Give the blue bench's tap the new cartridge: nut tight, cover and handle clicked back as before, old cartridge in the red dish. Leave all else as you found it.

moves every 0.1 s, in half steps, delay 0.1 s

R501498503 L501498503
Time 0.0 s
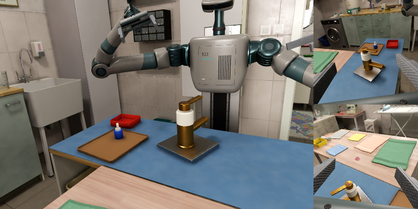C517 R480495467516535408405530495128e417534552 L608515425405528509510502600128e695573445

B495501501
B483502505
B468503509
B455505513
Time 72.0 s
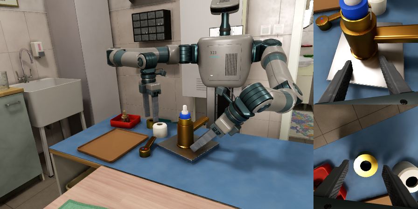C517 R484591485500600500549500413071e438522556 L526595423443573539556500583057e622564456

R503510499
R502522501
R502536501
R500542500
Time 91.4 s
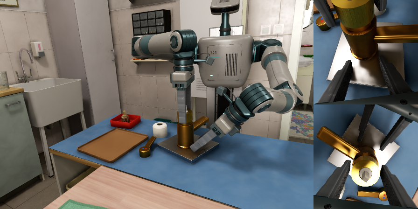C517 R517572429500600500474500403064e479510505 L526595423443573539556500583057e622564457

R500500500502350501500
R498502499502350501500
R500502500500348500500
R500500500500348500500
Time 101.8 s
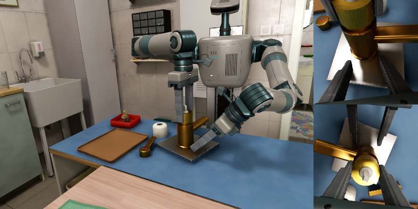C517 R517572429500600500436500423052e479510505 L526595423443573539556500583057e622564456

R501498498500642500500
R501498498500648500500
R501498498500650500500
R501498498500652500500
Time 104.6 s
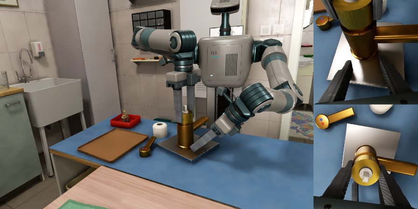C517 R517572429500600500574500568052e481500506 L526595423443572539556500583057e622564457

R498498499500380500500
R499502502500368500500
R500502500500362500500
R500502500500362500500
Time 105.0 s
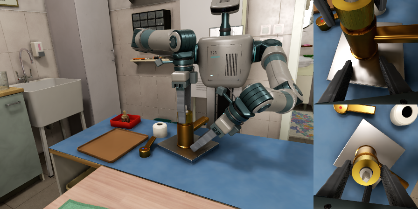C517 R517572429500600500529500596064e481502506 L526595423443573539556500583057e622564456

R500500500500360500500
R498500499500360500500e501510498
R500500500500360500500
R498502499500368500500
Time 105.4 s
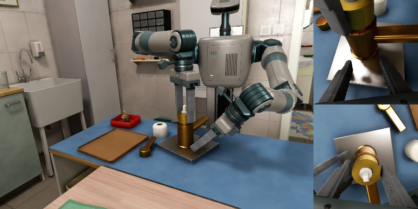C517 R517572429500600500455500589064e480505506 L526595423443573539556500583057e622564456

R500502500500404500500
R498502499500444500500
R500500500
hold
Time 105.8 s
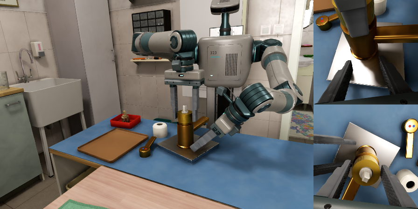C517 R517572429500600500413500549064e480506506 L526595423443573539556500583057e622564457

hold
hold
R498500499500546500492
R498500499500590500500
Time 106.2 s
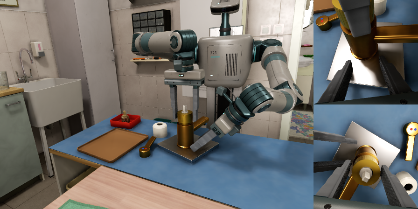C517 R517572429500600500411500546064e480506506 L526595423443573539556500583057e622564457

R498500499500626500492
R500500500500640500500
R500500500500646500492
R500500500500642500500
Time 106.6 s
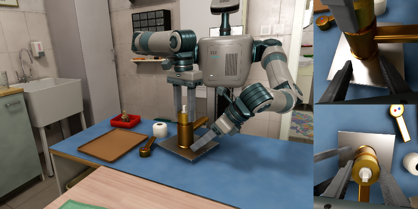C517 R517572429500600500449500586052e480505506 L526595423443573539556500583057e622564456

R501500498500608500492
R499500497500568500500
hold
hold
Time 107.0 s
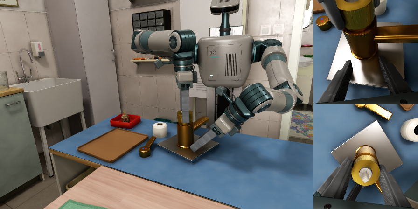C517 R517572429501600500506500600052e480503506 L526595423443573539557500582058e622564457

hold
hold
R501500498500540500490
R501500498500566500500
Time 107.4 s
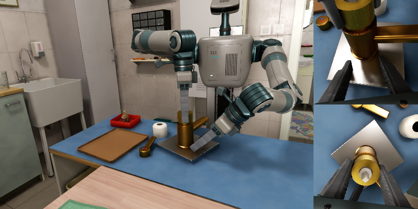C517 R517572429500600500509500600052e480503506 L526595423443573539557500582058e622564457

R499500497500566500500
hold
R498500499500526500500
hold
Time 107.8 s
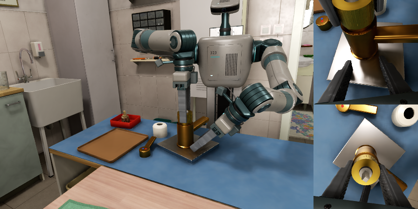C517 R517572429500600500535500594053e481503506 L526595423443573539557500582058e622564457

hold
hold
hold
R498500499500508500525
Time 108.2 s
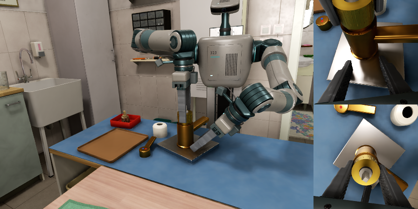C517 R517572429500600500537500593053e481502506 L526595423443573539557500582058e622564457

hold
R500500500
hold
R500492500
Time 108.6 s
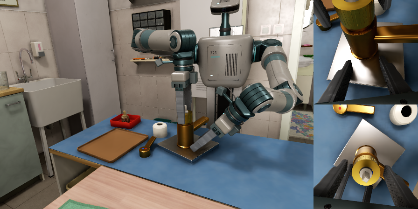C517 R517572429500600500539500592078e481502506 L526595423443573539557500582058e622564457

R500478500
R497462501502490505500
R494446506504470512500
R487444514505454516500e523456500
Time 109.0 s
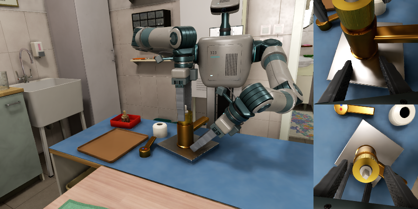C517 R517568429499600500537500593078e481501506 L526595423443573539557500582058e622564456

R477452524504446520500e508460509
R463470540503440522500
R451488557502434526500
R440506570500426530500
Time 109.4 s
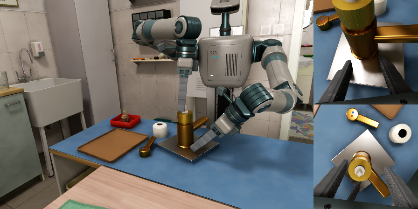C517 R513561434488599500508501600078e482494508 L526595423443572539557500582058e622564456

R436522575498422531500
R439534572494420530500
R444540565490418528500
R451548557487416527500
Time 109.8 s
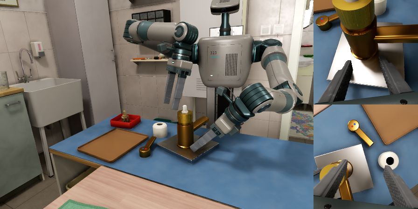C517 R503564445473596489466501594078e471492518 L526595423443573539557500582058e622564457

R455552552482416528500e417520582
R460558548481416525500e415532587
R465562547478418522500e412544597
R473562542480424516500e416554598
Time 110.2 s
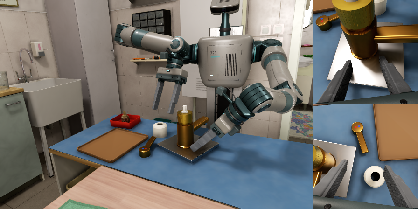C517 R496573453469589466427500568078e458494531 L526595423443573539557500582058e622564456

R480558533481436513500e430558586
R488550521484450509500e447552569
R496542511487462506500e462544550
R501532504490474503500e476532532
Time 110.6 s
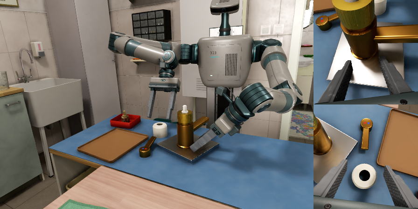C517 R493582458477582448408500539078e446503545 L526595423443573539557500582058e622564456

hold
hold
hold
R502502501500498500500
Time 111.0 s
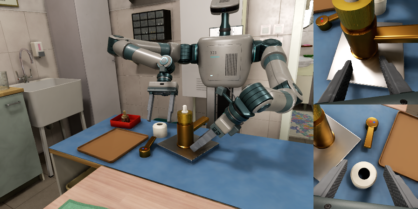C517 R493585459481580443405500531078e443507549 L526595423443573539557500582058e622564456

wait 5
R501500498
hold
hold
R503514499
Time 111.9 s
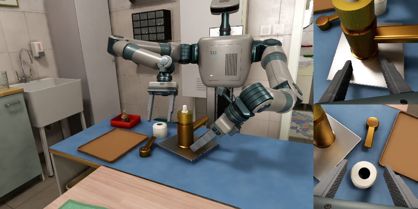C517 R493585459482580443405500531078e443507550 L526595423443573539557500582058e622564456

R503530499
R501548498
R501558498
R500556500e503532486
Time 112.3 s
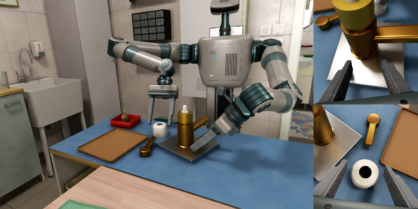C517 R493590459482580443405500531078e443509549 L526595423443573539557500582058e622564456

R500546500
R500530500
hold
hold
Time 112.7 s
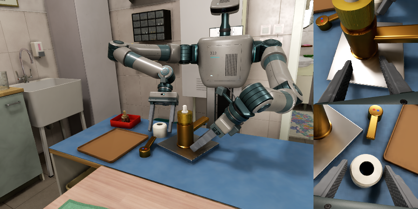C517 R493597459482580443405500531078e443514547 L526595423443573539557500582058e622564456

hold
hold
R501500498500500500460
R501500498500500500460
R501500498500500500460
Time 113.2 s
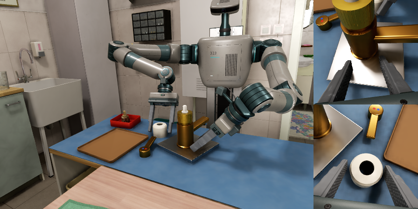C517 R493597459482580443405500531069e443514547 L526595423443573539557500582058e622564456

R502500501500500500490
R500498500500500500490
R500486500500500500490
R501470498
R504442493503496499500
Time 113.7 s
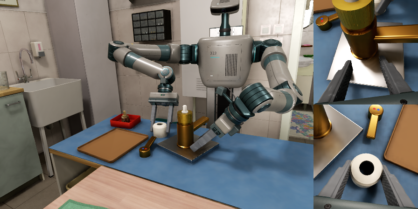C517 R493597459482580443405500531060e443514547 L526595423443573539557500582058e622564456

R511418487502494501500e507446504
R520396473500490500500e512432502
R531384460500488500500e523426489
R538380450500488500500e527426482
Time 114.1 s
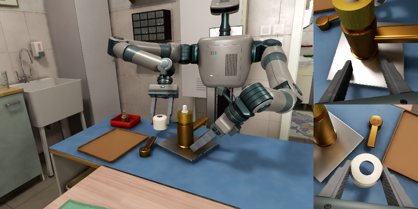C517 R494586457483580443404500528060e444507548 L526595423443573539557500582058e622564456

R542380445500486500500e533430477
R547382438500486500500e538434471
R551390431500484500500e545438462
R559404419500484500500
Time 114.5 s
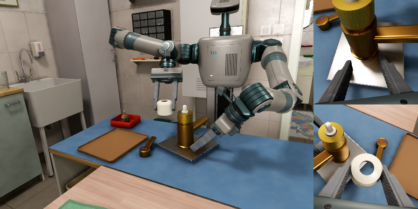C517 R500567449487580442402500521060e448496545 L526595423443573539557500582058e622564456

R566422411500486500500
R568448411498488499500
R562476418498488499500
R549508436498490499500
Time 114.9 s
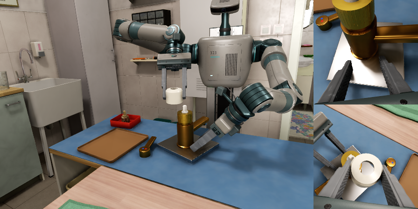C517 R510553435492581442401500513060e457488536 L526595423443573539557500582058e622564456

R532532456498492499500
R517542476498494499500e511522474
R508542490
R503530497
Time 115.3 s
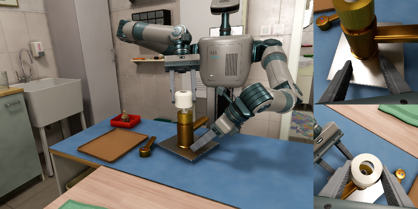C517 R516556427495580441400500508060e462490528 L526595423443573539557500582058e622564457

R501518498500498500500
hold
hold
hold
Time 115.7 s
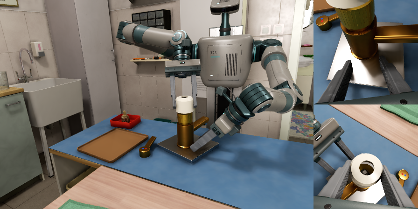C517 R516560426496580440400500507060e462492527 L526595423443573539557500582058e622564457

hold
R500506500
R501512503
R501520503
R499526502
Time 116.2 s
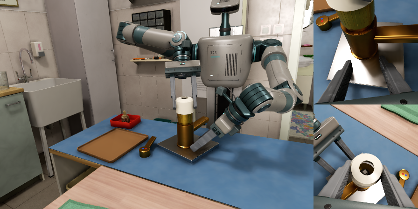C517 R517561427496580440400500507060e462492527 L526595423443573539557500582058e622564457

R500534500
R500540500
R500544500
R500544500
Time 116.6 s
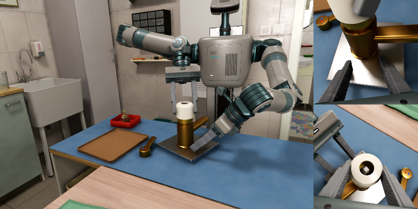C517 R517566427496580440400500507060e461495526 L526595423443573539557500582058e622564457

R500540500e501518492
R500536500
R500532500
R500536500
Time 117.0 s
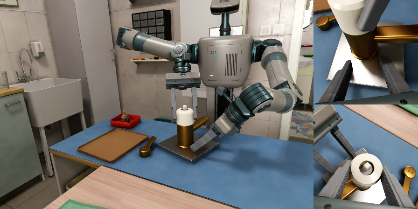C517 R517571427496580440400500507060e461498525 L526595423443573539557500582058e622564456

R500544500
R501550498
R500552500
hold
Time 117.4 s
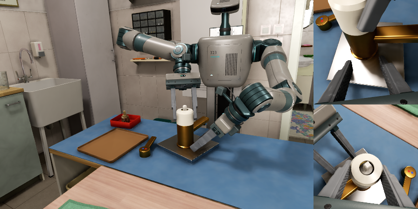C517 R517571427496579439400500507060e461499525 L526595423443573539557500582057e621564456

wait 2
R500536500
R500520500
R501506498
R501492498
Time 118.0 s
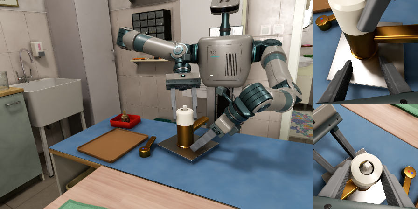C517 R517571427496579439400500507060e460499525 L526595423443573539557500582057e621564456

R501490498e507486498
hold
hold
hold
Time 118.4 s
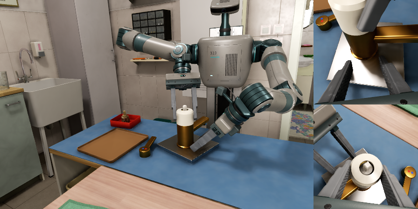C517 R517571427496579439400500507060e461499526 L526595423443573539557500582057e622564456

R501492498
R501496498
hold
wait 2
R501496498503500499514
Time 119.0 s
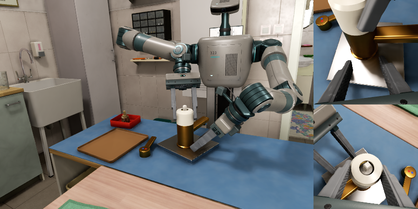C517 R517571427496580440400500507060e461498525 L526595423443573539557500582057e622564456

hold
hold
hold
R500494500
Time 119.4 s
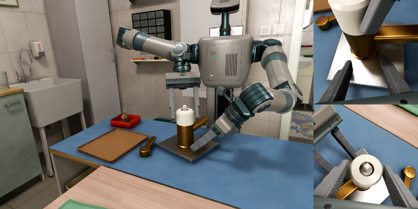C517 R517571427496580440400500507074e461498525 L526595423443573539557500582057e622564456

R500480500
R498458499
R496436499502504501500
R484428497502506501500
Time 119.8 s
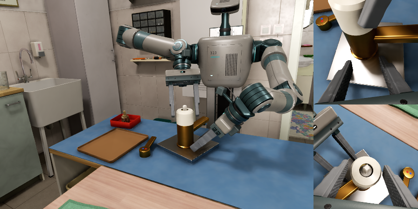C517 R517567427496580440400500507074e461497526 L526595423443573539557500582057e622564456

R467438493502508501500e502468513
R441462488503508499500e492484518
R412488480504512499500
R391510478504512499500
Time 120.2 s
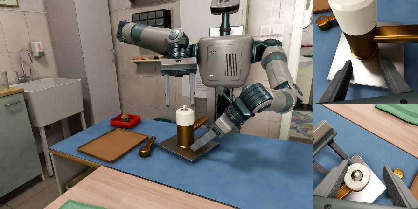C517 R511558426494581442401500511074e461491528 L526595423443573539557500582057e622564456

R376526473504514499500
R376540474504514499500
R377554475504514499500e478540509
R395572479504514501500e485542501
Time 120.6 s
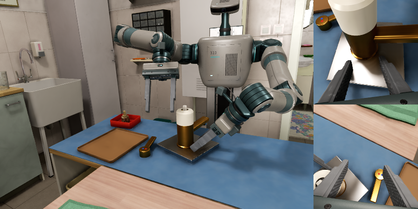C517 R492562422490583445402501519074e457495532 L526595423443573539557500582057e622564456

R417596484504516501500e491550490
R444610490502516501500e498554480
R468616495503514499500
R485602499503512499500
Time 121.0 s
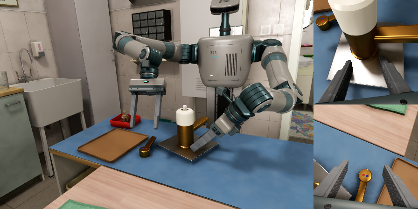C517 R479577419486584448404500527074e455503531 L526595423443573539557500582057e622564456

R494580500
R498552499502506501500
R500530500
hold
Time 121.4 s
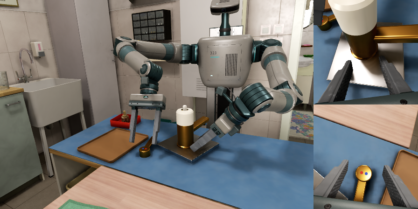C517 R478589419484585449405500531074e455509529 L526595423443573539557500582057e622564456

hold
hold
hold
R501510498
R501522498
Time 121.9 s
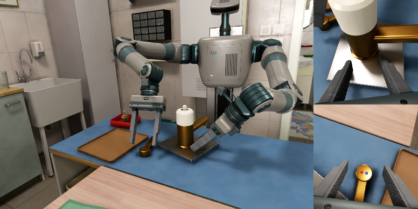C517 R478590419483585449405500531074e455510528 L526595423443573539557500582057e622564456

R501534498
R500542500
R500540500
R500534500
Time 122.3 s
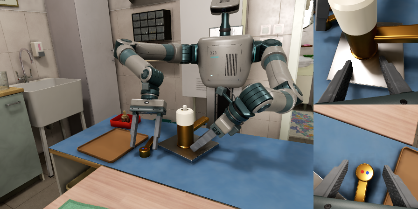C517 R478594419483585449405500531074e455513527 L526595423443573539557500582057e622564456

R500522500
hold
hold
hold
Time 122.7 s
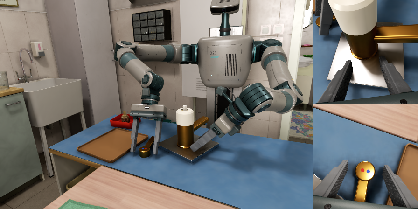C517 R478598419483585449405500531074e455515527 L526595423443573539557500582057e622564456

hold
R500500500500502500460
R500500500500502500460
R501500498500500500460
R501500498500500500460
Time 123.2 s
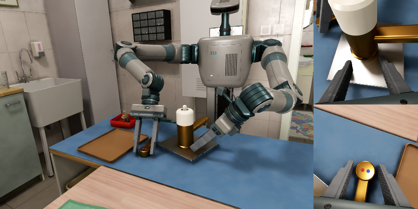C517 R478598419483585449405500532040e455515527 L526595423443573539557500582057e622564456

hold
R500500500
R500492500
R500476500500502500500e502484501
R504450501500506500500e507468498
R514420503500514500500e511452498
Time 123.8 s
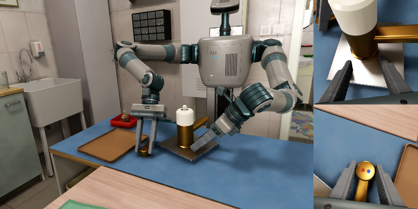C517 R478598419483585449405500532040e455515527 L526595423443573539557500582057e622564456

R529396508500520500500e523438489
R547380510500524500500e533426484
R563376515500528500500
R575376517502530501500
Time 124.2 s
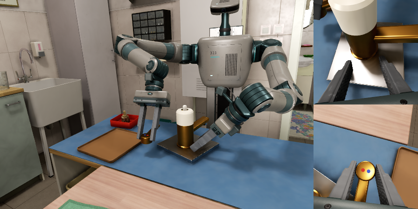C517 R481583420479584451409500541040e458506526 L526595423443573539557500582057e622564456

R584382520502530501500
R594388522502530501500
R602402522500530500500
R608420524500528500500e584434457
